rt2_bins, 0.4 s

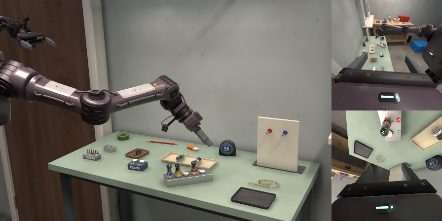R 515 -714 992, 21 -60 -77, 79 57 -23, 84. L 496 102 1343, -15 -94 -31, -99 16 -3, 110. Camera -727 -1313 1489, 82 51 -26, 52 -85 -5

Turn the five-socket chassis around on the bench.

0 108 151 105 183 140 146 60 128 128 128 128 128 128 0
